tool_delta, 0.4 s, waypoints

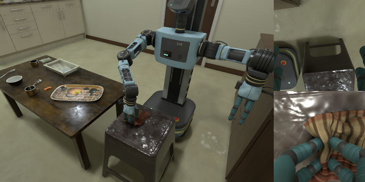R -32 707 687, -4 100 -5, 55 6 83, 2, tips 18 1 130, 19 19 130, -19 18 130, -19 -1 130. L 428 428 482, 0 100 0, -61 0 -79, 112, tips 19 66 131, 19 -66 131, -19 -66 131, -19 66 131. Camera 705, 1 57 82, 100 -1 0

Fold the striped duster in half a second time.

R500513474512500500498t500523483i500463479m500462477r500533473 L500499499500500500500
